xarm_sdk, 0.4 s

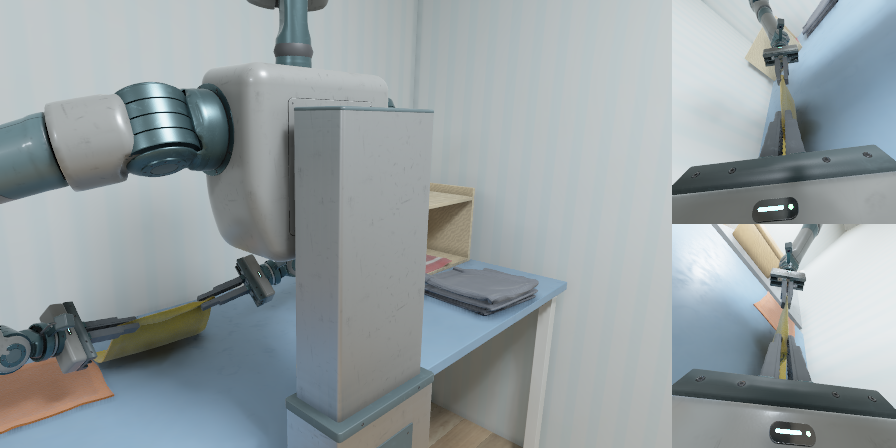R 422 -13 118, 16 96 -22, 73 3 68, 11. L 411 172 119, 27 -94 -21, -74 -6 -67, 5. Base. Camera -582 532 563, 69 -69 -22, -71 -71 1
right.set_servo_cartesian([421.6, -12.9, 118.4, 107.8, -44.6, 157.8])
right.set_gripper_position(72)
left.set_servo_cartesian([411.0, 172.2, 118.7, -107.6, -45.2, -151.1])
left.set_gripper_position(36)
base.move(0.0, 0.0, 0.0)

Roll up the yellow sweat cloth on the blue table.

right.set_servo_cartesian([433.5, -9.1, 148.6, 98.8, -26.5, 162.6])
right.set_gripper_position(46)
left.set_servo_cartesian([424.8, 178.2, 149.5, -98.7, -26.8, -157.7])
left.set_gripper_position(29)
base.move(0.1, -0.1, 0.0)
